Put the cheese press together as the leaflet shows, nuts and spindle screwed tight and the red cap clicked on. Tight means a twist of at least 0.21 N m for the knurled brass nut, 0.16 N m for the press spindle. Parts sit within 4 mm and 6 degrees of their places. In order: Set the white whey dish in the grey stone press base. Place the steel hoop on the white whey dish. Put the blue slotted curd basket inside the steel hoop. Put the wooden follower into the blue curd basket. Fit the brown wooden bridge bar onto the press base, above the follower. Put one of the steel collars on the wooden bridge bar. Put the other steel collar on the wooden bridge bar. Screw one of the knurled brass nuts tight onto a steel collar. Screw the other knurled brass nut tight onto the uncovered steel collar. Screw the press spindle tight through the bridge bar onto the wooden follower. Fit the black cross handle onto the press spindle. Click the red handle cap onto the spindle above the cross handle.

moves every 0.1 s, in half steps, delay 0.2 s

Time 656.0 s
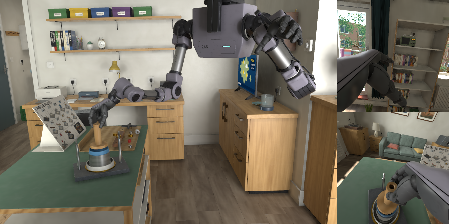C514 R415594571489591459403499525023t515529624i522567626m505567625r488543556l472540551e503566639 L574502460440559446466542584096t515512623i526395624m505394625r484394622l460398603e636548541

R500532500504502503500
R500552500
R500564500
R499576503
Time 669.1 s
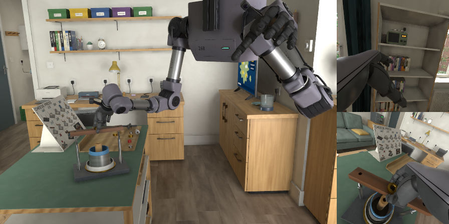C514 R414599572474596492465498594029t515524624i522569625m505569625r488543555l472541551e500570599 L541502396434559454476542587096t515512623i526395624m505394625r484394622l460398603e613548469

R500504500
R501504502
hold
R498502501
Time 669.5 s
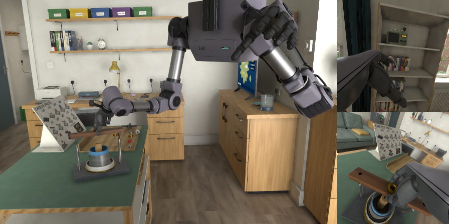C514 R414601571475596493465498594029t515524624i522569625m505569625r488543555l472541551e501570598 L541502396434559454476542588096t515512623i526395624m505394625r484394622l460398603e613548469

R498502501
R500502500
R500502500
hold
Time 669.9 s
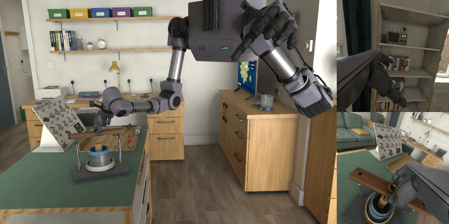C514 R414602571475596493465498594029t515524624i522569625m505569625r488543555l472541551e501570598 L541502396434559454476542588096t515512623i526395624m505394625r484394622l460398603e613548469

hold
hold
R500508500
R500518500
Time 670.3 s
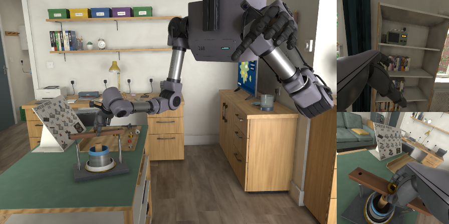C514 R414602571475596493465498594029t515524624i522569625m505569625r488543555l472541551e501570598 L541502396434559454476542588096t515512623i526395624m505394625r484394622l460398603e613548469

R502526499
R500526500
R500526500
R500524500
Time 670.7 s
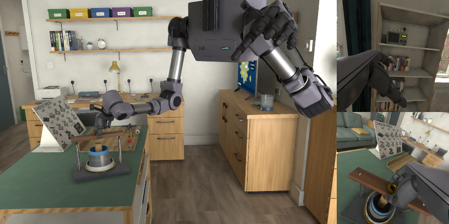C514 R414606571475596493465498594029t515524624i522569625m505569625r488543555l472541551e501571598 L541502396434559454476542588096t515512623i526395624m505394625r484394622l460398603e613548469

R500516500
hold
hold
Rt503526492i499486496m500487495
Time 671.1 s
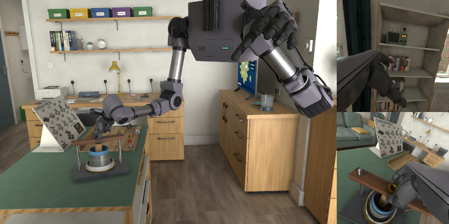C514 R414610571475596493465498594030t515524624i522569625m505569625r488543555l472541551e502571598 L541502396434559454476542588096t515512623i526395624m505394625r484394622l460398603e613548469

Rt501509498i500495499m500495499
Rt500499500i500501500m500501500
hold
Ri500501500m500501500
Rt500500499
Rt500498500i500503500m500503500
Rt500494500i501507500m500507500r500499503l500499502
Rt500493501m500507500r500497506l501498505
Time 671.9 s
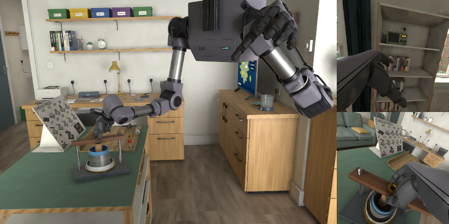C514 R414610571475596493465498594035t515521624i523571626m505571626r488543555l472541551e502571598 L541502396434559454476542588096t515512623i526395624m505394625r484394622l460398603e613548469

Rt500496501i500503500m500503500r500497507l501497505
Rt500499500r500499506l500498505
Rr500500504l500499504
Rl500500503
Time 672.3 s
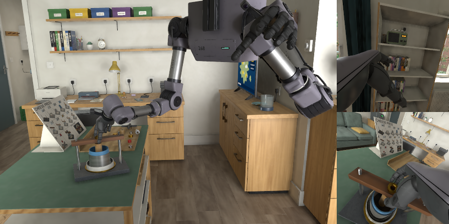C514 R414610571475596493465498594047t515515625i523578626m505578626r489540563l473537556e502571598 L541502396434559454476542588096t515512623i526395624m505394625r484394622l460398603e613548469

Rr500500502
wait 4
R502500499
hold
hold
hold
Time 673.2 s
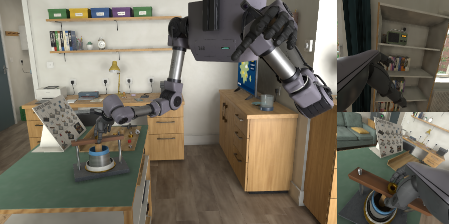C514 R414610571475596493465498594046t515516624i523578626m505578626r489540566l473537559e502571598 L541502396434559454476542588096t515512623i526395624m505394625r484394622l460398603e613548469

R500474500502498504500
R502450504504496507500t500502500i500498500m500498500
R514446529506494513500t500505500i499494500m500494500
R529464559510490515500
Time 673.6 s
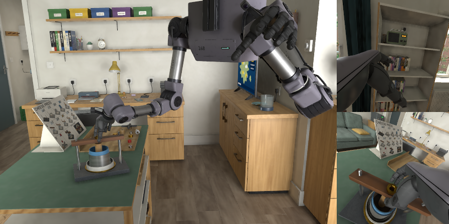C514 R414607571473596493464496593046t515516624i523577626m505577626r489540566l473537559e502571598 L541502396434559454476542588096t515512623i526395624m505394625r484394622l460398603e613548469

R541492584510488515500t500504500i500495500m500495500
R542514595508488512500t500504500
R543528601505488506500i500497499m500497499r500500499
R542534600505488502500t501510498i500494499m500495498r500500497l500500498
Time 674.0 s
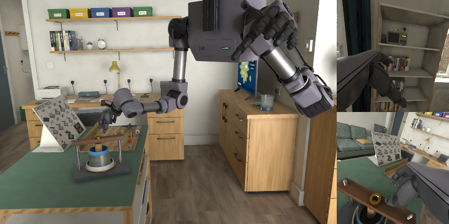C514 R421602586463593496458487590034t515522624i523570626m505570626r489540566l473537559e513571615 L541502396434559454476542588096t515512623i526395624m505394625r484394622l460398603e613547468

R541536598504488500500t500501500i500501500m500501500r500499500l500500501
R540538596504488498500r500500501l500500501
R541538598503486496500m500503501
R541540598504486494500i500501500
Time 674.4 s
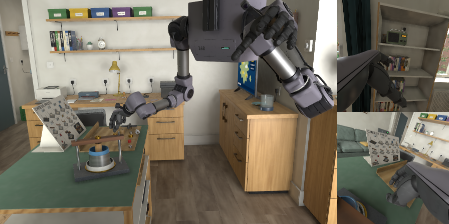C514 R428608604463593496451484586027t515526624i522568625m505569625r489540565l473537559e520567634 L541502396434559454476542588096t515512623i526395624m505394625r484394622l460398603e613547468

R540540594502486490500
R539542592501488488500
R539546597502486486500
R536552592503486483500
